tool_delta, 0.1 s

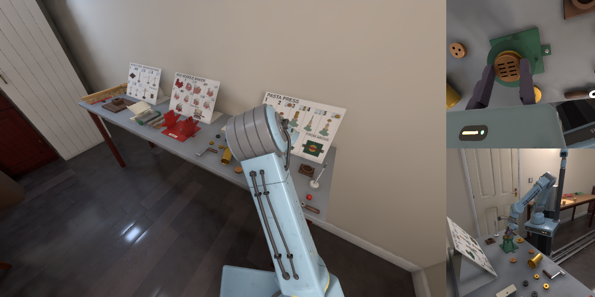R 276 526 558, 26 88 39, 83 0 -56, 38. Base. Camera 642, 0 65 76, 100 0 0

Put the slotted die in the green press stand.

R498500504500500500491 B500500500
